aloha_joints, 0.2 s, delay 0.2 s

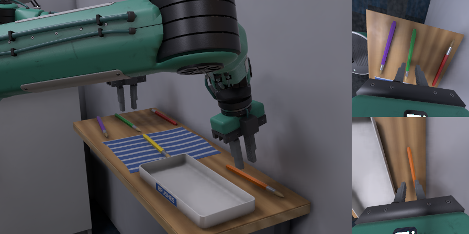R joints 108 51 -124 97 -92 61 -37, 647 -345 63, 21 -3 -98, 97 -11 21, 24. L joints 90 31 -99 80 92 -81 -50, 682 173 60, 0 0 -100, 99 -16 0, 27. Torso joints 551. Base. Camera -39 -978 477, 59 74 -32, 78 -63 -3
[1.573, 0.539, -1.732, 1.402, 1.597, -1.407, -0.871, 0.25, 1.881, 0.889, -2.171, 1.696, -1.602, 1.066, -0.653, 0.22, 0.551, 0.000, 0.000, 0.000]

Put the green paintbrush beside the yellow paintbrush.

[1.549, 0.542, -1.737, 1.405, 1.578, -1.386, -0.869, 0.25, 1.881, 0.889, -2.171, 1.696, -1.602, 1.065, -0.653, 0.22, 0.551, 0.000, 0.000, 0.000]
